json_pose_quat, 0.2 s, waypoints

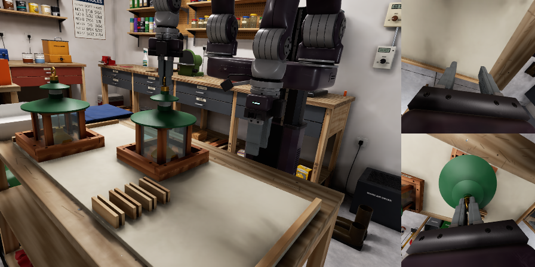R 391 -145 1077, 0 0 -100, -52 86 0, 10. L 413 201 971, 0 0 -100, -99 -16 0, 52. Base. Camera 936 459 1175, -73 -61 -31, -65 76 7
{"right": {"position": [0.391, -0.145, 1.077], "rotation": [0.001, 0.268, -0.963, -0.002], "gripper": 0.010}, "left": {"position": [0.413, 0.201, 0.971], "rotation": [0.001, 0.761, -0.648, 0.001], "gripper": 0.052}, "base": [0.000, 0.000, 0.000]}

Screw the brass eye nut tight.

{"right": {"rotation": [0.001, 0.015, -1.000, -0.002]}, "left": {"position": [0.412, 0.201, 0.971]}}
